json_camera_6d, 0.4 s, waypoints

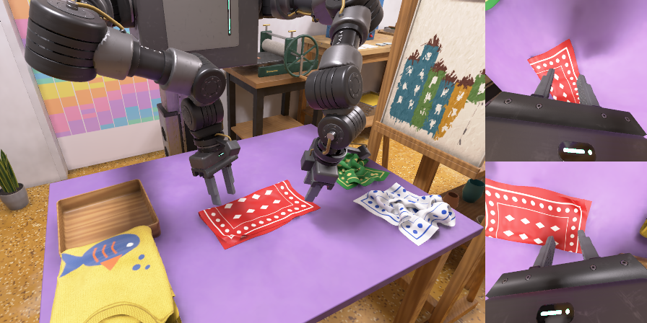R -46 80 734, 20 91 36, -59 40 -70, 44. L 165 67 752, -14 66 74, -10 73 -67, 44. Base. Camera 1335, 0 -85 -52
{"right": {"position": [-0.046, 0.080, 0.734], "rotation": [0.780, 0.072, -0.622, -0.593, 0.403, -0.697], "gripper": 0.044}, "left": {"position": [0.165, 0.067, 0.752], "rotation": [0.985, 0.168, 0.043, -0.096, 0.733, -0.673], "gripper": 0.044}, "base": [0.000, 0.000, 0.000]}

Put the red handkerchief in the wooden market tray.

{"right": {"position": [-0.031, 0.059, 0.769], "rotation": [0.644, 0.153, -0.749, -0.747, 0.334, -0.574], "gripper": 0.044}, "left": {"position": [0.134, 0.076, 0.737], "rotation": [0.851, 0.451, -0.269, -0.508, 0.579, -0.638], "gripper": 0.044}, "base": [0.000, 0.000, 0.000]}
